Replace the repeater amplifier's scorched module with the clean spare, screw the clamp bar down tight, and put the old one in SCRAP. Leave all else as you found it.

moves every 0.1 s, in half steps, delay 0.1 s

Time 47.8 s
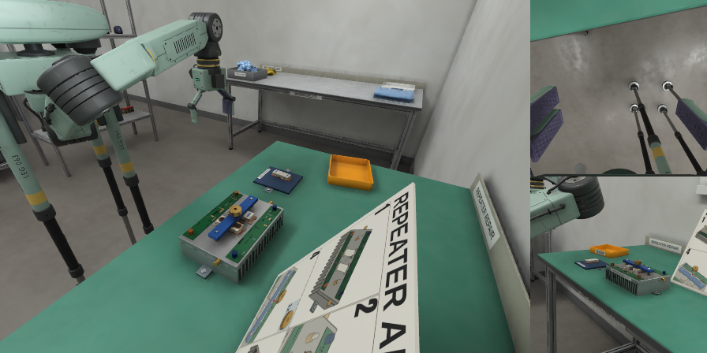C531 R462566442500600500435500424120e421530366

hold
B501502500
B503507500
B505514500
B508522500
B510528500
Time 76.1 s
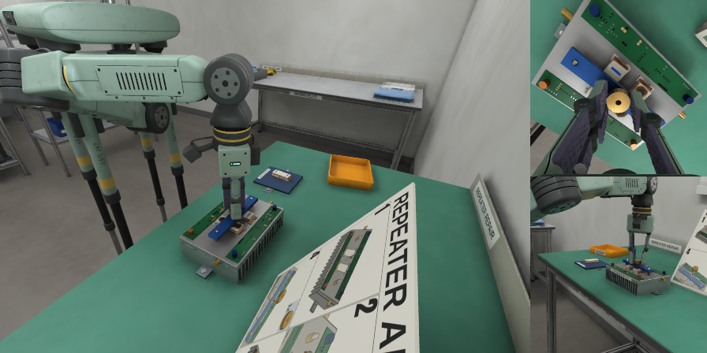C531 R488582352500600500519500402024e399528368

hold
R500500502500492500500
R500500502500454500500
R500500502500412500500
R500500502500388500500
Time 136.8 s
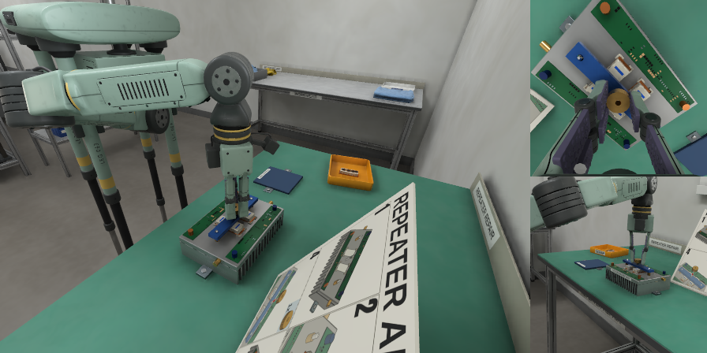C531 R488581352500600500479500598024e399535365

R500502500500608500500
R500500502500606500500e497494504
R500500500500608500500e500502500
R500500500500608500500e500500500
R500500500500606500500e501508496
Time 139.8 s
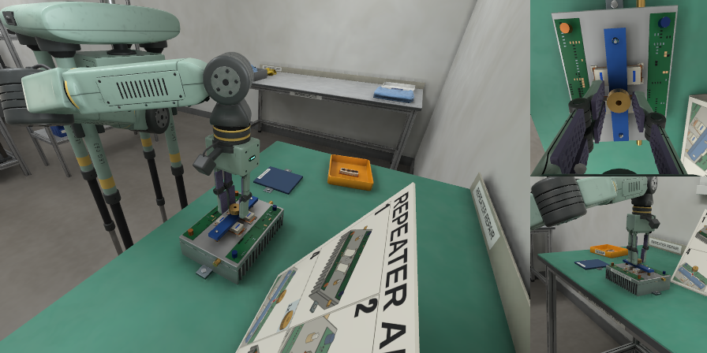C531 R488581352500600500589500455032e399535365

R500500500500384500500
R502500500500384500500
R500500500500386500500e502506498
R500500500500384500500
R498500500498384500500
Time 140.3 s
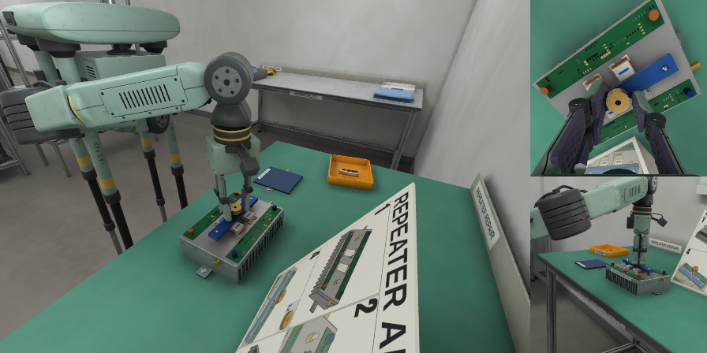C531 R488581352500600500589500546032e400541363

R500500500500386500500e502496500
R500500500500384500500
R500498500500384500500e502504498
R500502500500384500500e500494502
R500500500500386500500
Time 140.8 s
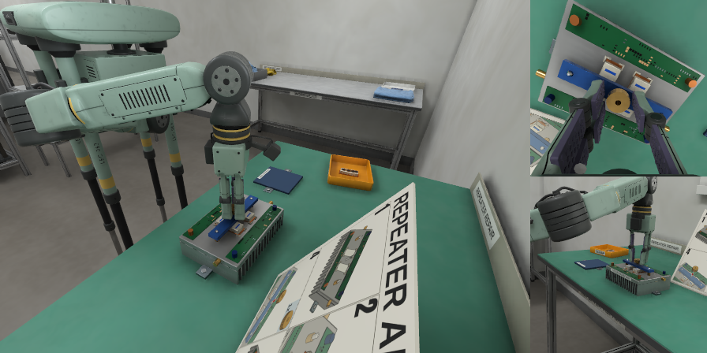C531 R488581352500600500494500600032e401542362

R500498500500386500500e500500500
R500500500500384500500e500492502
R500500500500382500500
R500500502500382500500e500506498
R500502500500384500500e500496502
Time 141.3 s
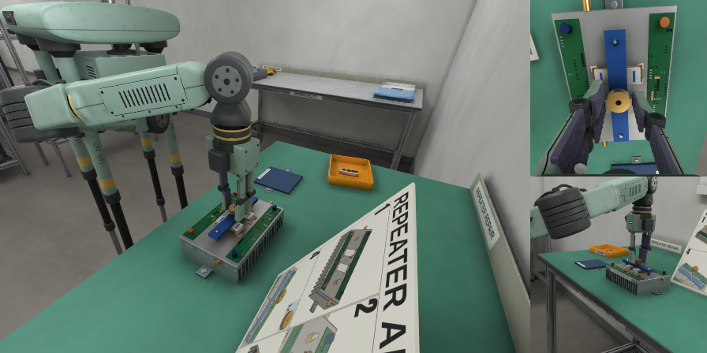C531 R488581352500600500411500546032e400541363

R500500498500382500500
R500498500500382500500e502504498
R500500500500384500500e498494502
R500500500500382500500
R500500500500386500500
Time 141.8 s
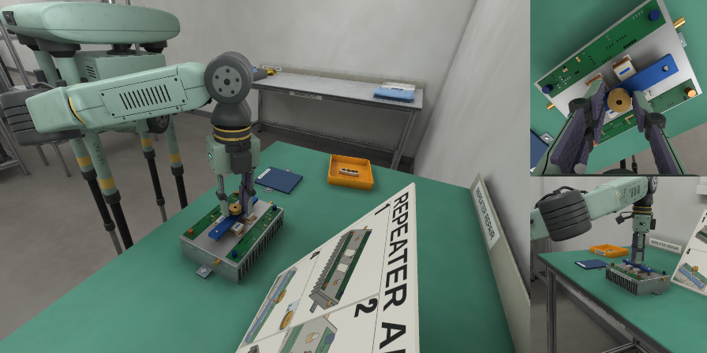C531 R488581352500600500411500454032e400541363

R500500500500392500500
R500500500500430500500
R500500500500474500500
hold
R500500500500500500500
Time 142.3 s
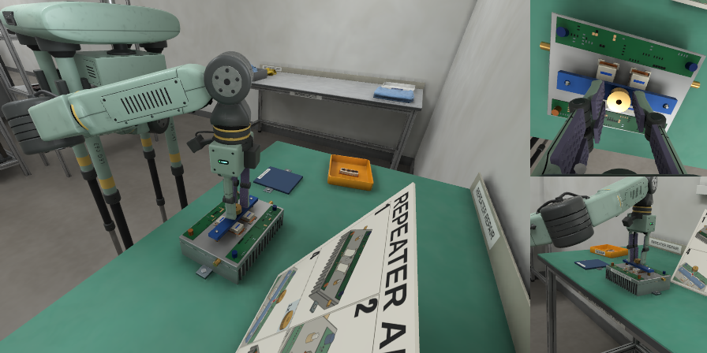C531 R488581352500600500473500404032e401545362

hold
R500500500500500500468
hold
hold
hold
hold
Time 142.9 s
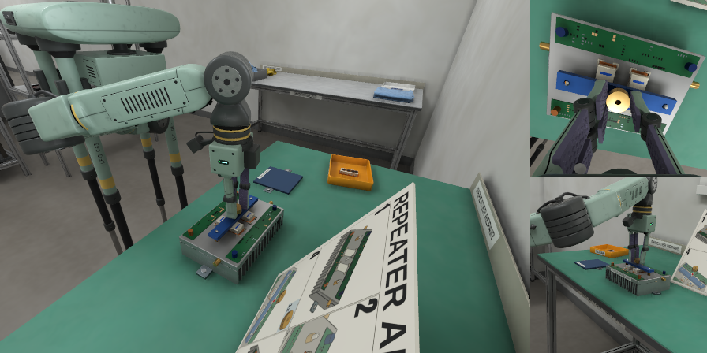C531 R488581352500600500474500404025e401545362

hold
hold
hold
R500500502500508500500
R500500502500546500500
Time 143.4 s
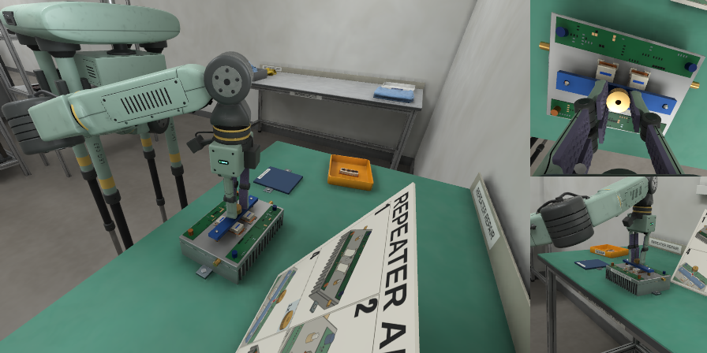C531 R488581352500600500474500404024e401545362

R500500502500588500500e495474507
R500500502500610500500
R500500500500616500500
R500500500500616500500
R502500500500618500500
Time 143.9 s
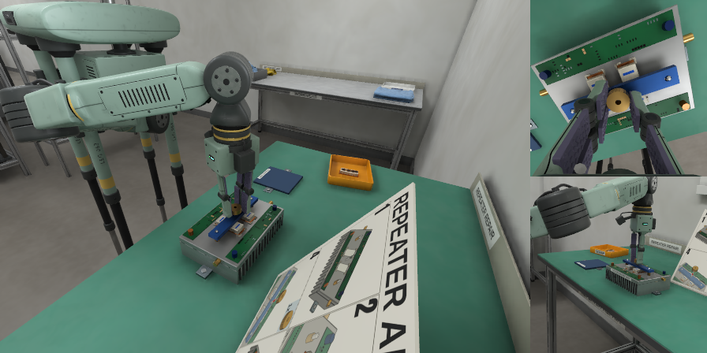C531 R488581352500600500416500445024e400540363

R502500500500618500500
R500500500500616500500
R500500500500614500500
R500500500500614500500e499488506
R500500500500618500500e500498502
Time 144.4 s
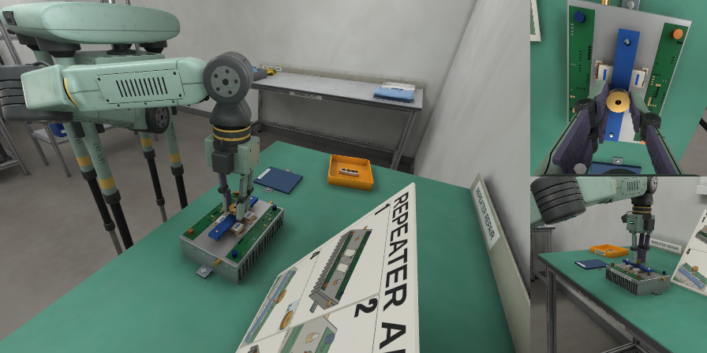C531 R488581352500600500411500545024e399533366

R500500500500616500500e501508496
R500500500500618500500
R500498500500616500500e502504498
R500498500500618500500
R500498500500618500500e500504498
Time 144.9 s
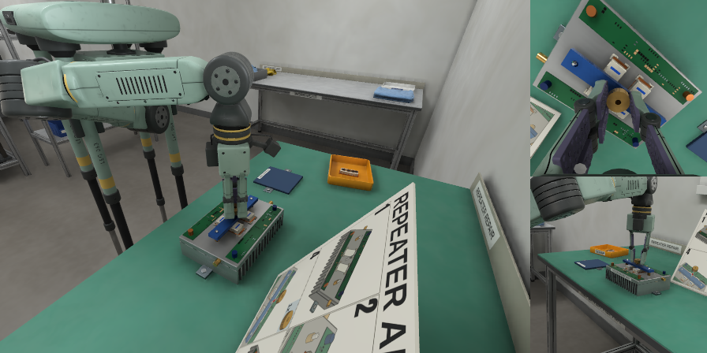C531 R488581352500600500495500600024e399532366

R500498500500616500500e500504498
R500498500500616500500e500500500
R500498500500616500500e500502500
R500498500500616500500
R500498500500618500500e500502498
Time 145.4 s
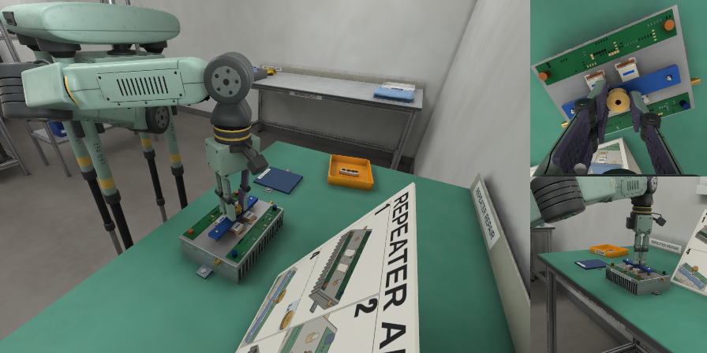C531 R488581352500600500584500555024e399533366

R498498500500614500500e498502498
R500498502500614500500e500504498
R500498502500616500500e500502500
R500498502500616500500
R500498502500614500500e500496502
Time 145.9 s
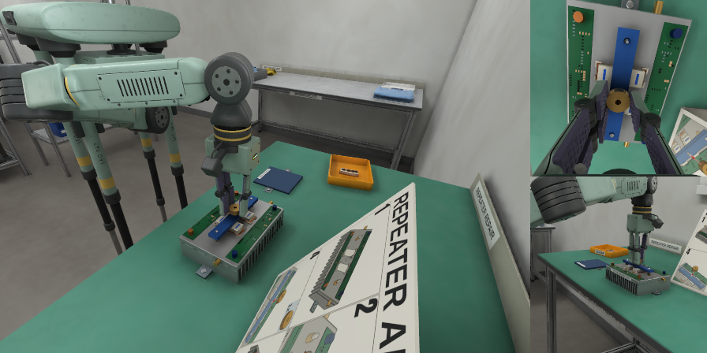C531 R488581352500600500589500454024e399533366

R500498502500616500500e500496502
R500498502500608500500
R500498502500572500500
hold
R500498502500504500500
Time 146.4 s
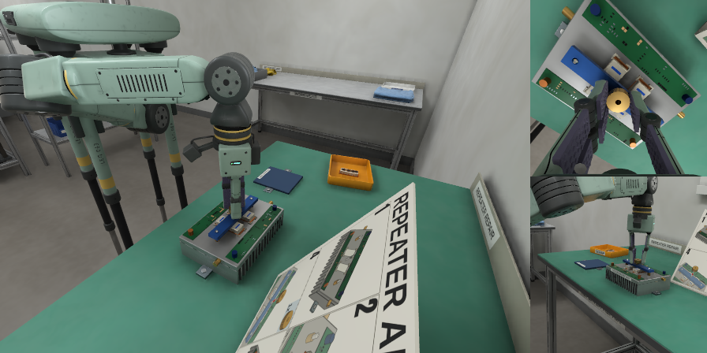C531 R488581352500600500517500401024e399529367

hold
hold
R500498502500500500510
R500498502500498500508
hold
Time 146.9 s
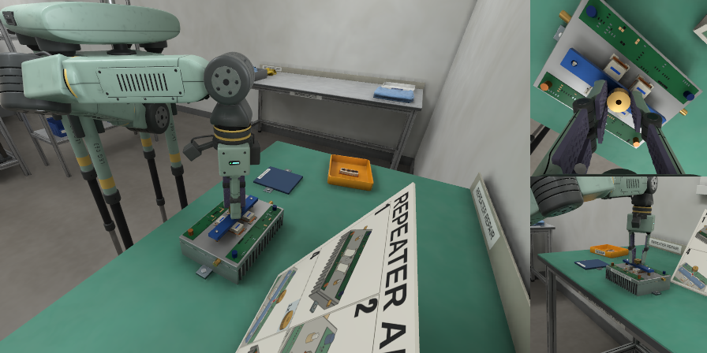C531 R488581352500600500515500401029e399529368

hold
R500500500500492500500
R500500500500454500500
R500500500500412500500
R500502498500388500500
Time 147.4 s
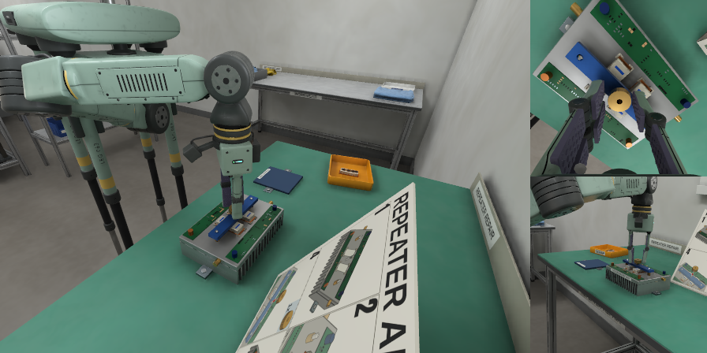C531 R488581353500600500537500407032e399530367

R500502500500386500500e502540484
R500500500500386500500
R500500500500386500500
R500500500500384500500
R500502500500384500500
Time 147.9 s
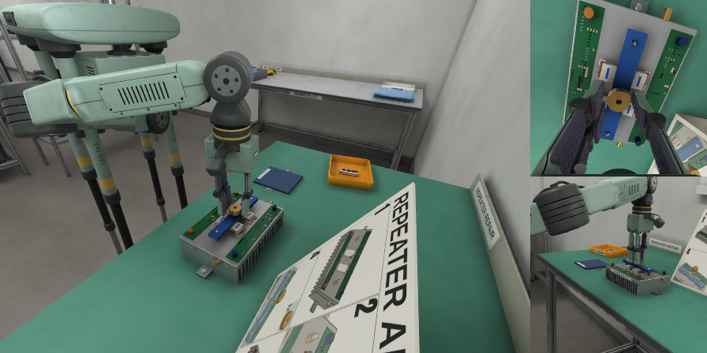C531 R488581352500600500599500485032e400539364

R502500500500386500500e500498500
R500500500500384500500
R500498500500386500500e502504498
R500502500500382500500e502498500
R500502500500382500500
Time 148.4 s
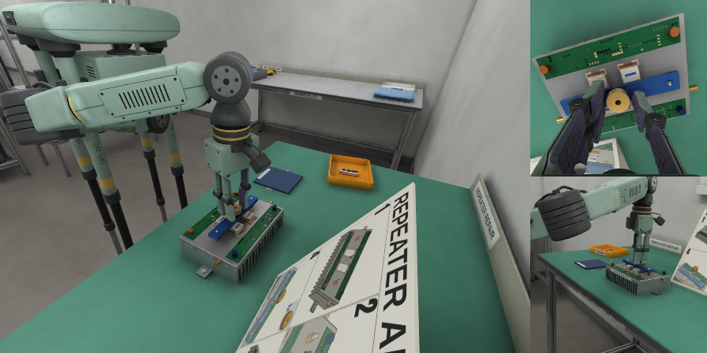C531 R488581353500600500571500570032e400542363

R500500500500382500500e500506498
R500500500500382500500e500496502
R500500500498384500500
R498500500500382500500e500506498
R500500500500384500500e500496500
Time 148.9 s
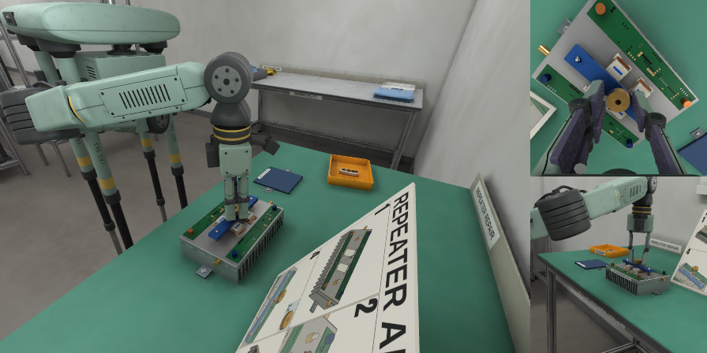C531 R488581353500600500464500593032e400542363

R500500500500384500500
R500500500500386500500e500496502
R500502500500384500500e497492504
R500500500500384500500
R500500500500384500500e502502498
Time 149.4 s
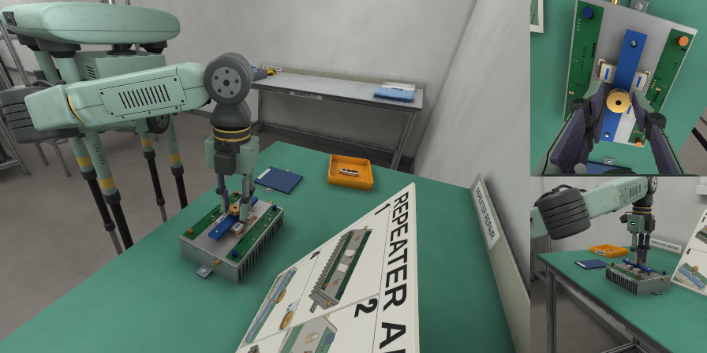C531 R488581352500600500404500526032e400541363

R500500498500384500500e504494501
R500500500500384500500
R500500500500382500500
R500502500500384500500e502506498
R500500500500390500500e497490504
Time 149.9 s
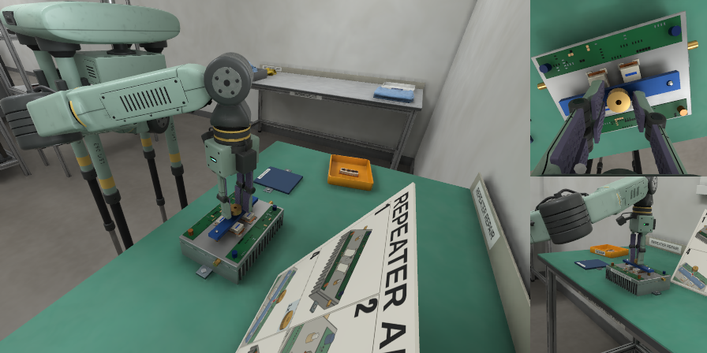C531 R488581352500600500429500430032e401543362

R500498500498432500500
R500500500500472500500
hold
R500500500500500500500
R500498500500502500468
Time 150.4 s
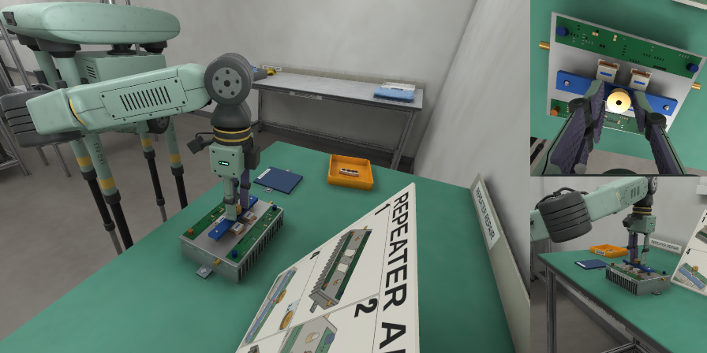C531 R488582352500600500474500403032e401542362

hold
R500500500
hold
hold
hold
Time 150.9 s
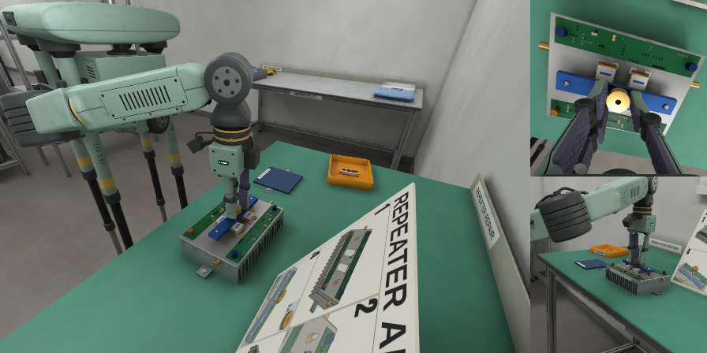C531 R488581352500600500473500404024e401542362

hold
hold
R502500502500508500500
R502500502500546500500
R502500502500588500500
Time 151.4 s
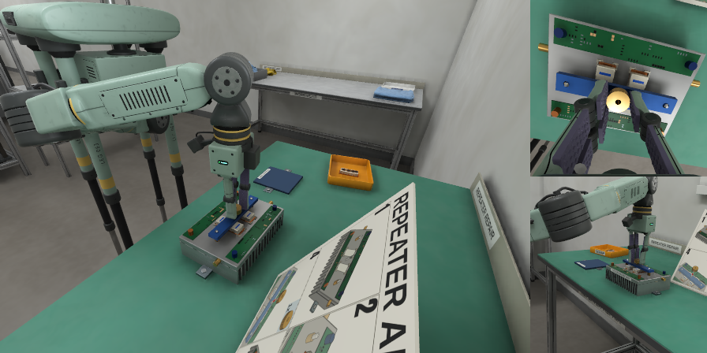C531 R488581352500600500469500405024e401542362

R500500500500612500500
R502500500500616500500
R502500500500618500500
R502500500500616500500e496462516
R502500500500616500500e496468514
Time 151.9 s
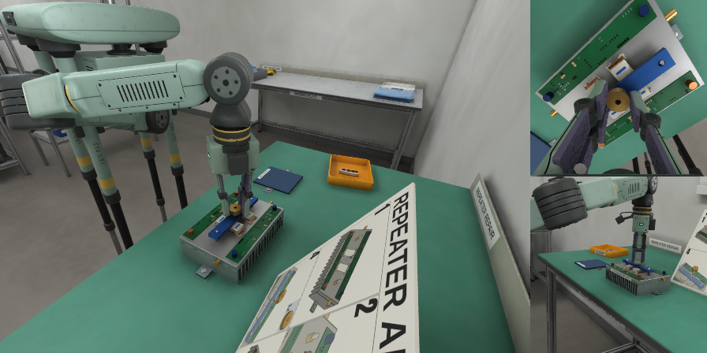C531 R488581352500600500406500465024e400536365

R500500500500618500500e499490504
R500500500500616500500
R500500500500616500500e500504498
R500500500500618500500e502502498
R500500500500618500500e502502498
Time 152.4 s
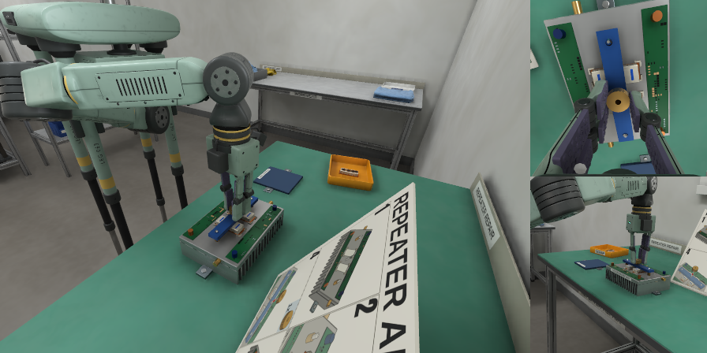C531 R488581353500600500429500571024e399532366

R500500500500618500500e502498500
R500500500500618500500e502498500
R500500500500616500500e502504498
R500500500500614500500
R498500500500616500500e500504498
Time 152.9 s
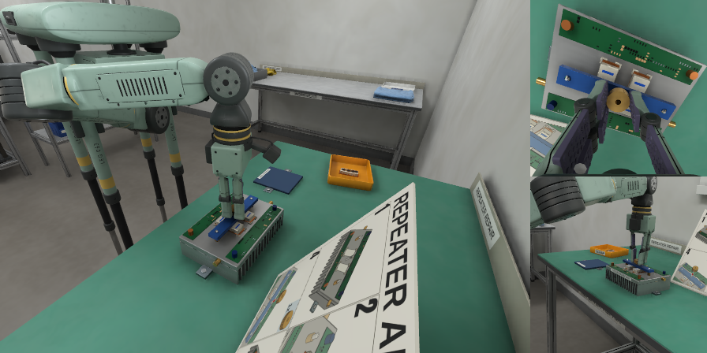C531 R488582352500600500516500599024e399533366

R498500500500614500500
R498500500500616500500e502504498
R498500500500618500500e502504498
R500500500502616500500e500500500
R498500502502614500500e500502498
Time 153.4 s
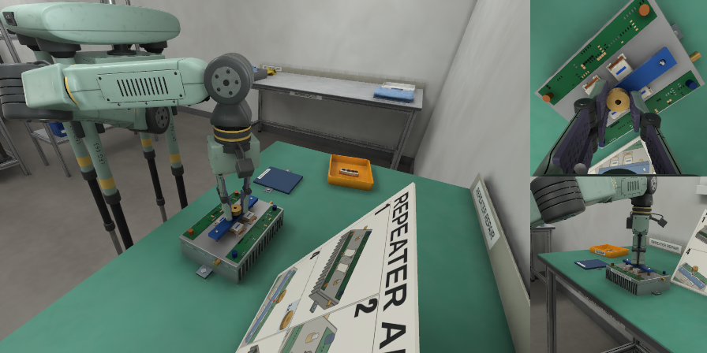C531 R488582352500600500597500525024e399533366

R500500502500616500500
R500500502500614500500e500504498
R500500502500618500500e502504498
R500500502500618500500
R500500502500616498500e497478510
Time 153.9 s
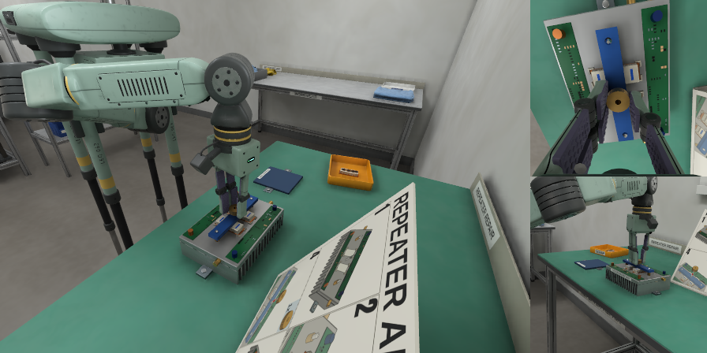C531 R488582352500600500570500428024e399532366

R500500502500606498500e498498502
R500498502500570500500
R500498502500528500500
hold
hold
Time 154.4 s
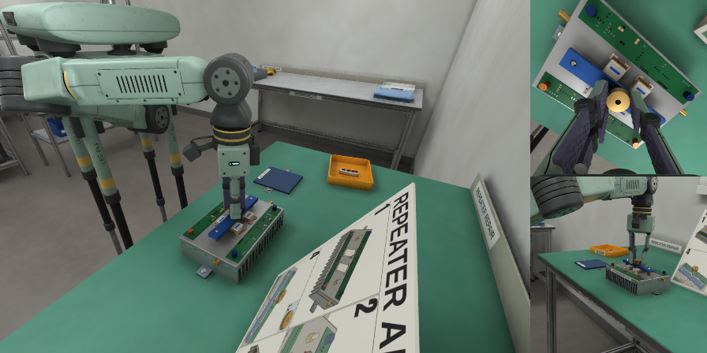C531 R488582352500600500515500401024e399530367

R500498502500498500510
R500498502500498500508
hold
hold
R502502498500492500500
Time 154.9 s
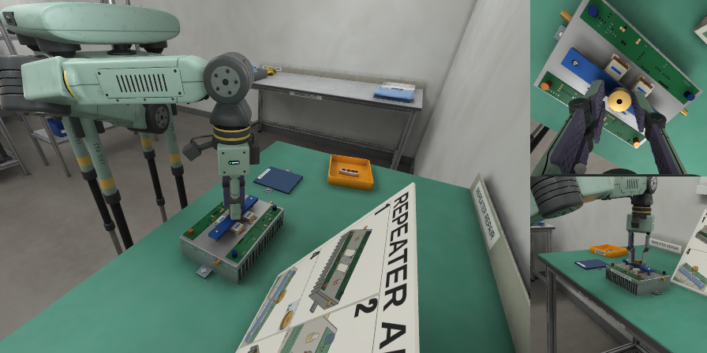C531 R488581353500600500516500401032e399530367

R502500500500454500500
R500500500500412500500
R498500500500390500500e502536484
R500502500500386500500
R500502500500384500500
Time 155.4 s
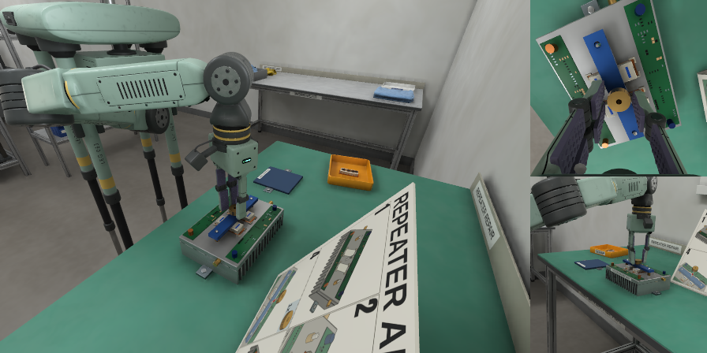C531 R488581352500600500570500429032e399535365

R500502500500382500500
R500500500500384500500
R500500500500384500500e503510496
R502500500500384500500e502500500
R500500500500384500500
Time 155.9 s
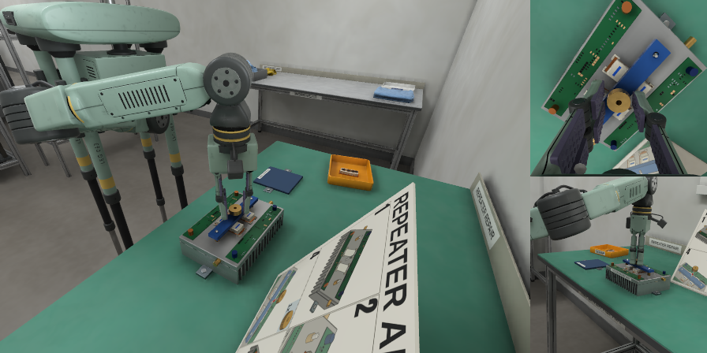C531 R488582352500600500597500526032e400541363

R500500500500384500500e502502498
R500500500500384500500e500498500
R500500500498384500500
R500502500500386500500e500500500
R500502500500382500500e500492502
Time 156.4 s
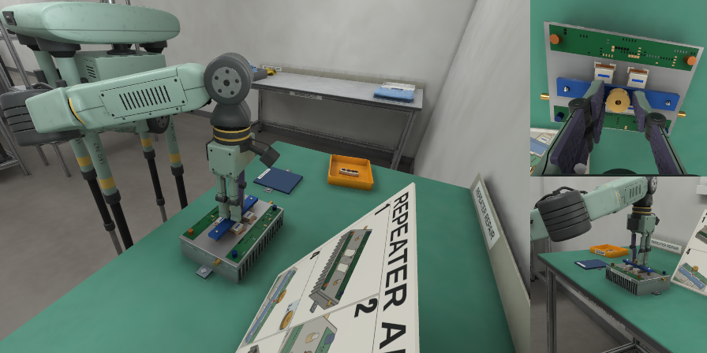C531 R488582352500600500537500593032e400542362

R500498500500384500500
R500500500500384500500e500496502
R500500500500384500500
R498500500500384500500e500506498
R500500500500384500500e498494502
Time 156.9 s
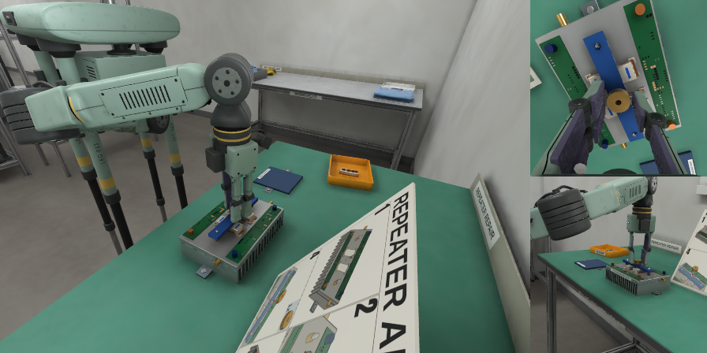C531 R488582352500600500437500578032e400541363

R500500500500382500500
R500500500500382500500e500508498
R500502500500384500500e500496502
R500500500500386500500
R500498500500386500500e500506498
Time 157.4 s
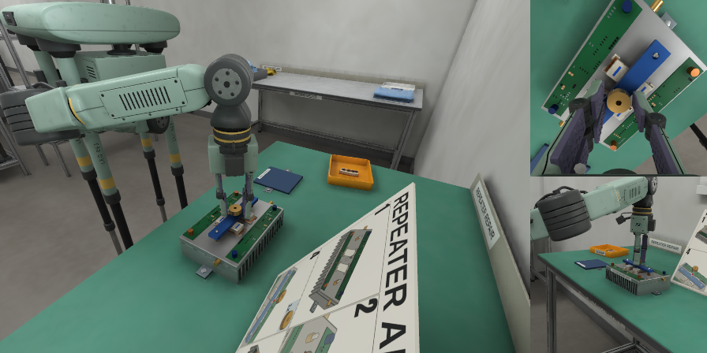C531 R488582352500600500404500474032e400542363

R500502500500386500500e498494502
R500502500500384500500
R500500500500390500500e500508498
R502500500500430500500
hold
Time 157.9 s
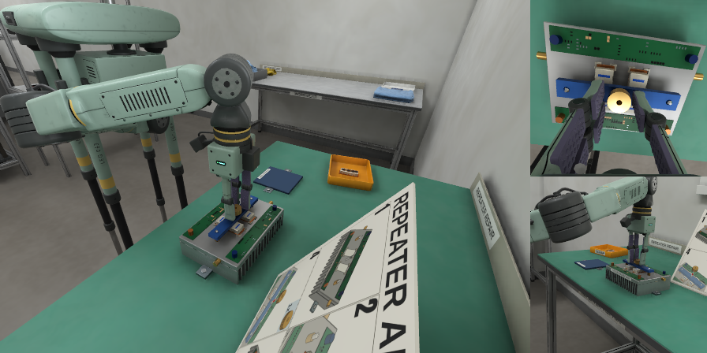C531 R488582352500600500469500405032e401543362

R500500500500496500500
hold
hold
R500500500500500500468
hold
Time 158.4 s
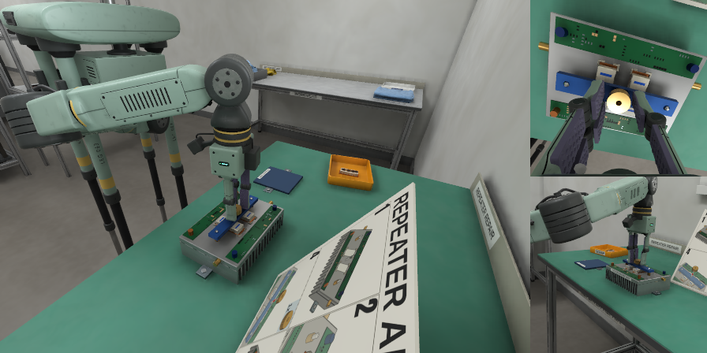C531 R488582352500600500474500404032e401543362

hold
hold
hold
hold
hold
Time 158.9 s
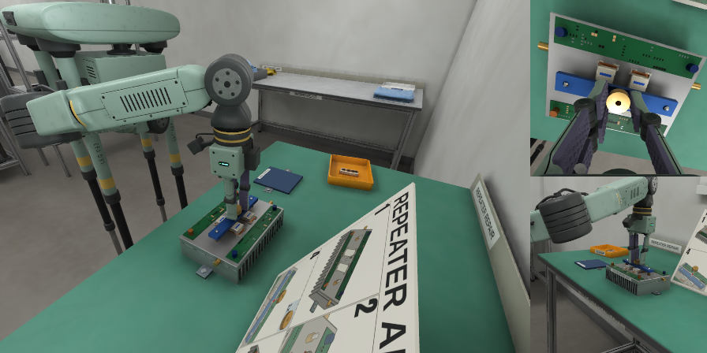C531 R488582352500600500474500404024e401543362

hold
R500498502500508500500
R500498502500546500500
R500498502500590500500
R500498502500612500500
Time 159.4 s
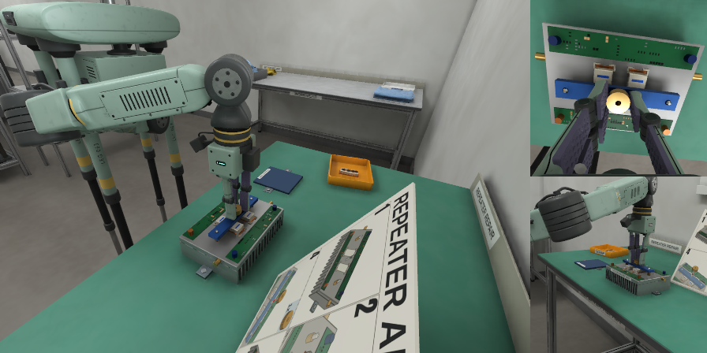C531 R488582352500600500453500412024e400542362

R500498502500614500500
R500498502500616500500
R500498502500618500500
R500498502500618500500
R500498500500616500500e499480508
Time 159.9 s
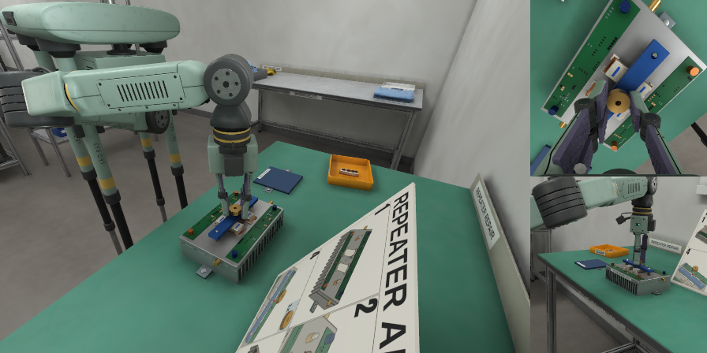C531 R488582352500600500401500485024e399535365

R500498500500618500500e499490504
R500498500500616500500e499492504
R500498500500614500500e502500500
R500498500500616500500
R500498500500618500500e503506496
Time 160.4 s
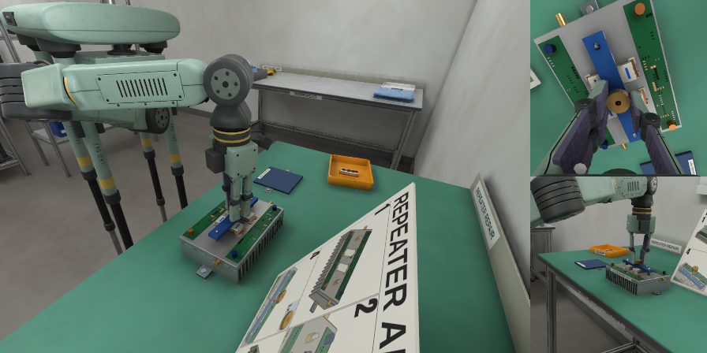C531 R488582352500600500437500578024e399533366

R500498500500616500500
R500498500500616500500e502502498
R500498500500618500500e502500500
R500498500500618500500e502496502
R500498500500616500500e502500500
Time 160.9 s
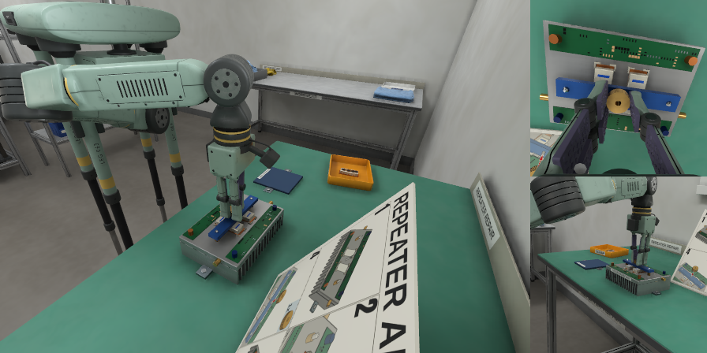C531 R488582352500600500546500589024e399533366

R500498500500614500500e500502498
R500498500500616500500e501508496
R500498500500618500500
R500498500500618500500e500496502
R500498500500616500500e500500500
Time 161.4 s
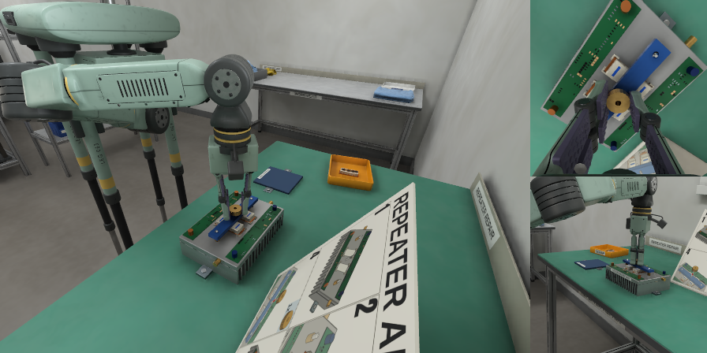C531 R488582352500600500600500505024e399532366

R500498500500618500500e501508496
R500498500500618500500e500504498
R500498502500616500500
R500498502500616500500
R500498502500610500500
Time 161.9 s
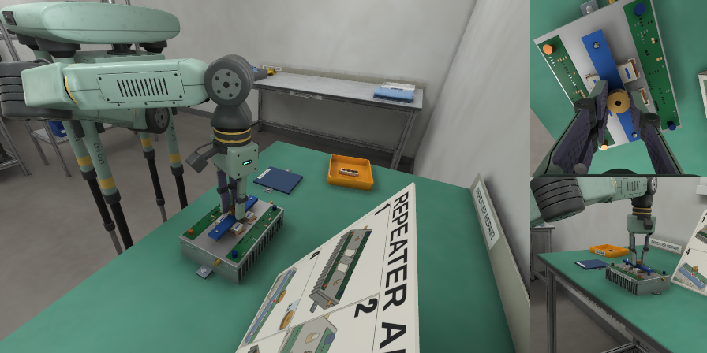C531 R488582352500600500555500416024e399532366

R500498502500572500500
R500498502500526500500
hold
hold
R500498502500500500510
